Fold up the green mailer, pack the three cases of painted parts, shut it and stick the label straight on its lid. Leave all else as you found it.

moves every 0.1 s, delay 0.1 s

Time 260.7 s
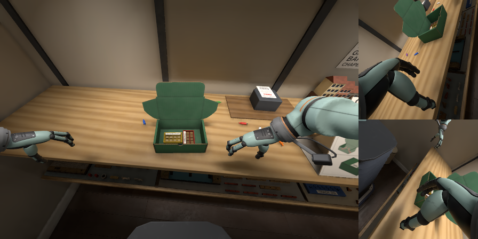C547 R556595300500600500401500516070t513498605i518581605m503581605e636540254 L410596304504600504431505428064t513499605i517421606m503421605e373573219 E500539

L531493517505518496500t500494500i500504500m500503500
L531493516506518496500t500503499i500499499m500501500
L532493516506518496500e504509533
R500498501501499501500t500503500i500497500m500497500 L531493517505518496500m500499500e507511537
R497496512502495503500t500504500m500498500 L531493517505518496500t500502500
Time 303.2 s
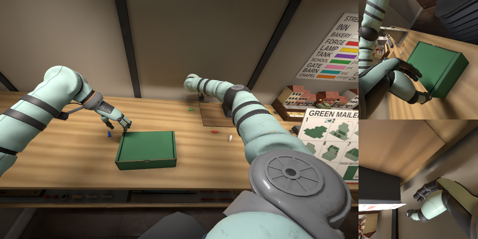C546 R573608414600499501500577564028t513519605i518559606m503560606e560564339 L455599329499599510400498508038t513486605i517436606m503435605e419567260 E465539

R523508499
R522503498
R521499497
R520498497
R520497497
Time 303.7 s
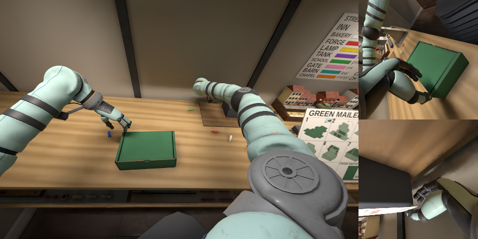C546 R587612415600499501500576564028t513519605i518559606m503560606e568565338 L455599329499599510400498508038t513486605i517436606m503435605e419567260 E465539

R521497497
R519498498
R511498498
hold
R500497498
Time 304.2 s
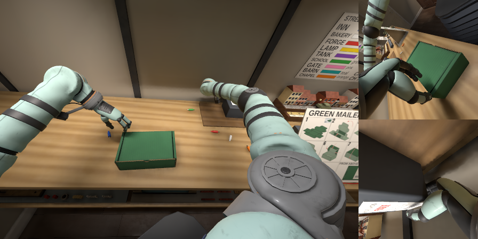C546 R594612415600499501500577564028t513519605i518559606m503560606e572564337 L455599329499599510400498508038t513486605i517436606m503435605e418567260 E465539

hold
Rt500504500i500497500m500496500
R500497498t500506500i500494500m500494500
R500496499m500494500
R500495499t500505500i500494500m500494500
R499495499t500505500i500494500m500494500
